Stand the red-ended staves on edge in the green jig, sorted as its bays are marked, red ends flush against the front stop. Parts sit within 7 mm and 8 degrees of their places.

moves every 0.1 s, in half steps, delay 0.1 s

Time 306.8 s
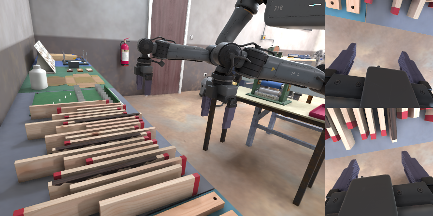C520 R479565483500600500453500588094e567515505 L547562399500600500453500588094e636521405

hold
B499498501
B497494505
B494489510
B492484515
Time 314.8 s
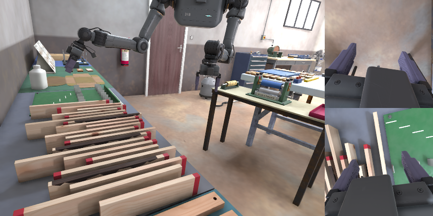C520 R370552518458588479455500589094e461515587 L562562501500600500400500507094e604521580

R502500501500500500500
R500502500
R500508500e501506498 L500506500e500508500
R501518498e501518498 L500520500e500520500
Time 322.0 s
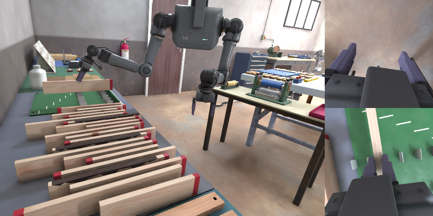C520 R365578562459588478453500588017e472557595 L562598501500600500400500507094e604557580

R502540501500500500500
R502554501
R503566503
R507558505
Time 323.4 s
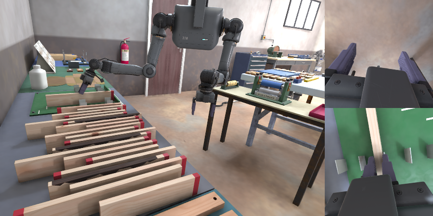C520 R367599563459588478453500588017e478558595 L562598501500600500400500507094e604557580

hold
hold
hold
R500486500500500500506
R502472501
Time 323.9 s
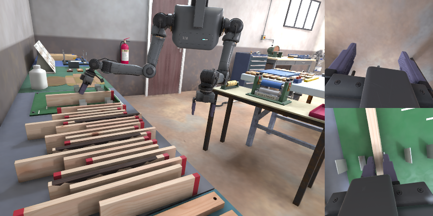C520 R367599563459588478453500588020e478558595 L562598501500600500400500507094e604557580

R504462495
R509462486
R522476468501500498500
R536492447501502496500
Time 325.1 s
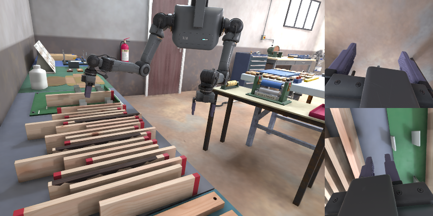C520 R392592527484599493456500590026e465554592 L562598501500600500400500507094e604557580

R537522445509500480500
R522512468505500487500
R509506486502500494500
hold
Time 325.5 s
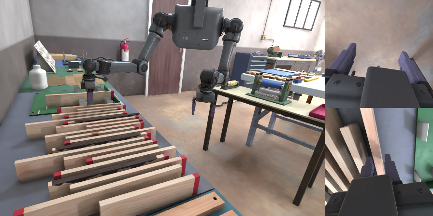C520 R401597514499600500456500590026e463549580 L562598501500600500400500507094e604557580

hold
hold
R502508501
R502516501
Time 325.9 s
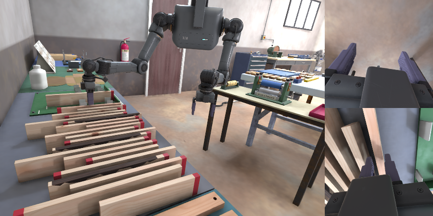C520 R401597514500600500456500590026e463548579 L562598501500600500400500507094e604557580

R502520501
R500520500
R498514499
R500508500
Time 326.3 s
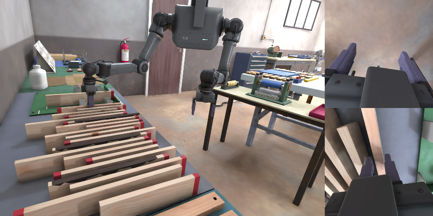C520 R401602514500600500456500590026e463549579 L562598501500600500400500507094e604557580

hold
R500502500
hold
hold
R500500500500502500474
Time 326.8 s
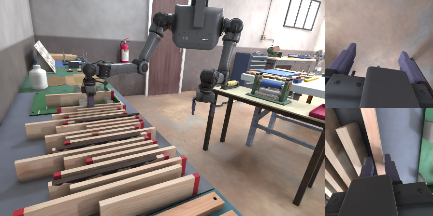C520 R401602514500600500456500590026e464549579 L562598501500600500400500507094e604557580

hold
hold
hold
hold
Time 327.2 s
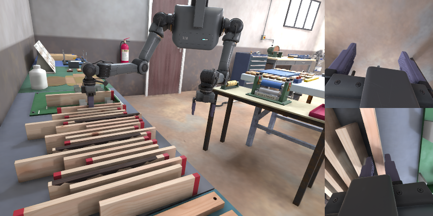C520 R401602514500600500457500590025e464549579 L562598501500600500400500507094e604557580

hold
hold
hold
R476484489
R454466479
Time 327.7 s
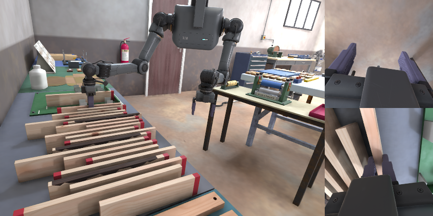C520 R401602514500600500456500590017e464549579 L562598501500600500400500507094e604557580

R439436475
R438418484
R436412494500506500500
R437416503500514500500
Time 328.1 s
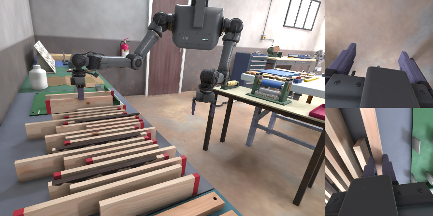C520 R388588510500600500457500590017e454541572 L562598501500600500400500507094e604557580

R460436517500524500500
R488464534500532500500
R501488543500536500500
R499496542500536500500
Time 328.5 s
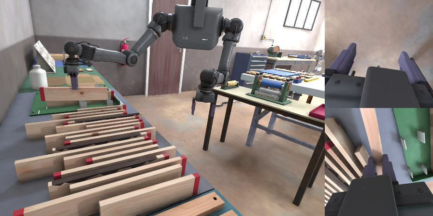C520 R381576515500600500476500597017e447536572 L562598501500600500400500507094e604557580

R496498539500536500500
R496500539500536500500
R498500540500538500500
R496500539500538500500
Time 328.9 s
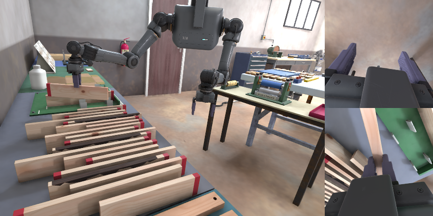C520 R381576524500600500504500600017e447539578 L562598501500600500400500507094e604557580

R493500538500536500500
R493498538500536500500
R491498537500536500500
R491500537502536501500
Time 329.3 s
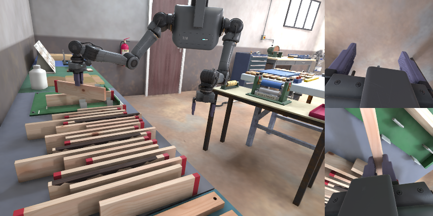C520 R379576532500600499532501595017e447542584 L562598501500600500400500507094e604557580

R489500536503536499500
R489500536501536498500
R487498536500536500500
R488498534500536500500
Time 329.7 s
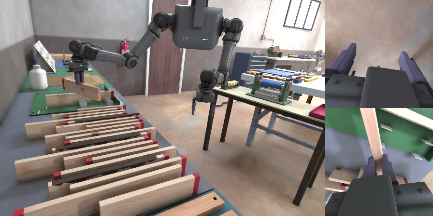C520 R377576540500600500557500582017e445542590 L562598501500600500400500507094e604557580

R488498534500536500500
R488500534500538500500
R487500536500538500500
R485500535500536500500
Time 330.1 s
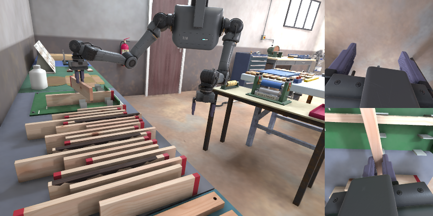C520 R374576548500600500578500562017e443542594 L562598501500600500400500507094e604557580

R484498532502536501500
R484498532502536501500
R484498532500536500500e498500512
R482500532500536500500
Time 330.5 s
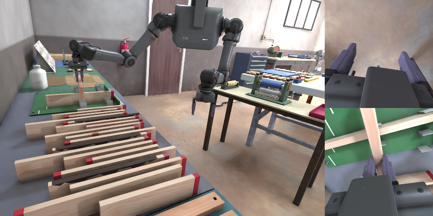C520 R371576555500600500593500538017e440541598 L562598501500600500400500507094e604557580

R482500532500536500500
R480498531500536500500
R480498531500536500500
R480500531500536500500
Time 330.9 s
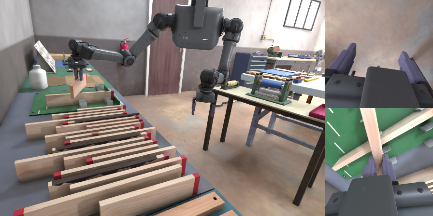C520 R367576562500600500599500510017e439540601 L562598501500600500400500507094e604557580

R478500530500536500500
R476498530502536501500
R476498530502536501500
R477498528499538502500
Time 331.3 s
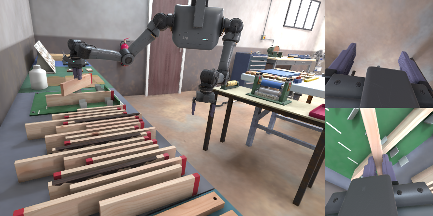C520 R362576569500600500598500482017e436538602 L562598501500600500400500507094e604557580

R477500528499538502500
R476500530500536500500
R476498530500536500500
R474498529500536500500
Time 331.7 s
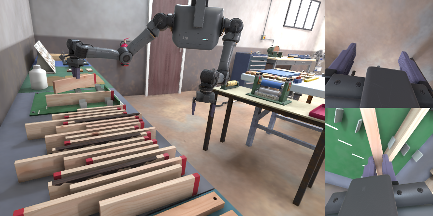C520 R357576575500600500589500455017e433535602 L562598501500600500400500507094e604557580

R477498528500536500500
R477498528500536500500
R482502532502536501500
R486504533502536501500
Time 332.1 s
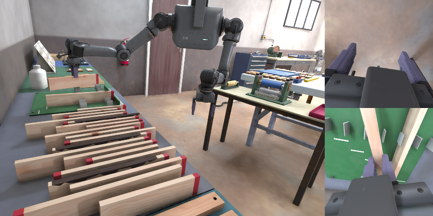C520 R352576582500600500573500432017e430531601 L562598501500600500400500507094e604557580

R492506533500536500500e497500508
R495508532500534500500e502506511
R508508531500528500500e510516525
R519504524500518500500e515522533
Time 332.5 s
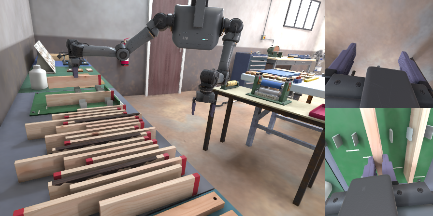C520 R350578589500600500552500415017e429530603 L562598501500600500400500507094e604557580

R516502514500508500500
R507500505
hold
hold
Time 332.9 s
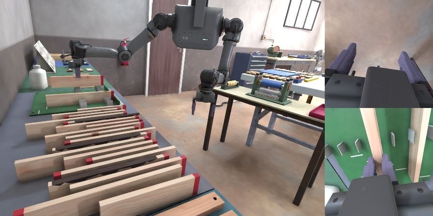C520 R353578592500600500547500412017e431533608 L562598501500600500400500507094e604557580

R508516503
R516532508500502500500e523526500
R520540509e528530500
R519542511
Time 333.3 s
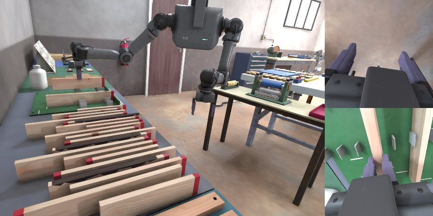C520 R355583593500600500546500411017e434536608 L562598501500600500400500507094e604557580

R523554513
R528566517
R529558515
R520538509
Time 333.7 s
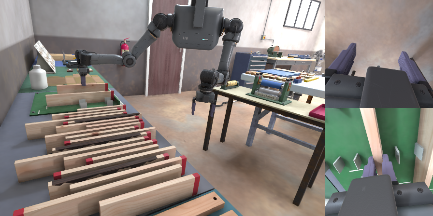C520 R361596596500600500546500411017e440542606 L562598501500600500400500507094e604557580

R509520505
R503512503
R501506503
hold
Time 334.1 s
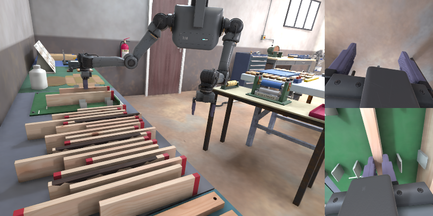C520 R363600597500600500546500411017e444544604 L562598501500600500400500507094e604557580

hold
R500500500500500500510
R500500500500500500503
hold
hold
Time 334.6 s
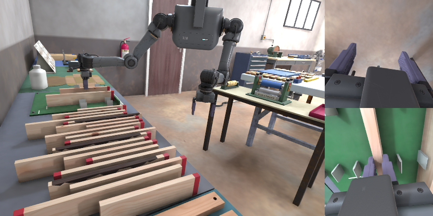C520 R363600597500600500547500412024e444544604 L562598501500600500400500507094e604557580

hold
hold
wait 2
R500486500500500500506
R500472500
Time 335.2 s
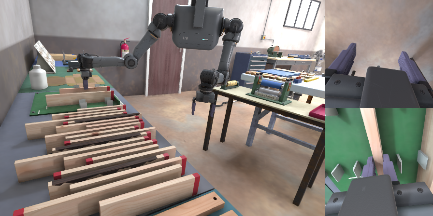C520 R363600597500600500547500411020e444544604 L562598501500600500400500507094e604557580

R500462500500496500500
R502462494500492500500
R507476486500482500500
R515492478500472500500
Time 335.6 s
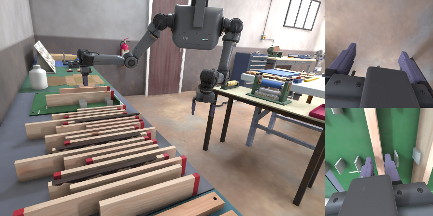C520 R363592596500600500551500414026e442544610 L562598501500600500400500507094e604557580

R522500470501466498500
R523500466501464498500
R521500465498464499500
R521500465498464499500
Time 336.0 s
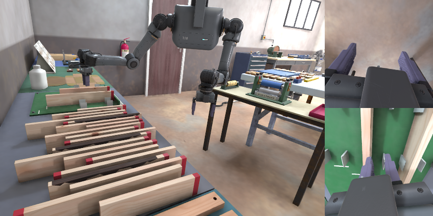C520 R368592590500600501571500430026e445546612 L562598501500600500400500507094e604557580

R522500463500464500500
R522500463500466500500
R522502463500466500500
R522500463498464499500
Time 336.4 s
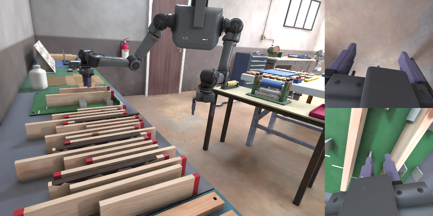C520 R373592582500600500588500452026e449548611 L562598501500600500400500507094e604557580

R522500463498464499500
R522500463500464500500
R522500463500464500500
R522500463500464500500
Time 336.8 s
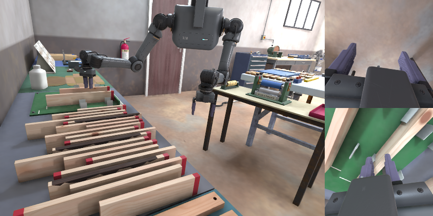C520 R377592574500600500598500478026e452550609 L562598501500600500400500507094e604557580

R523500466500464500500
R524500464499464502500
R522500463496466505500
R522498463495464507500
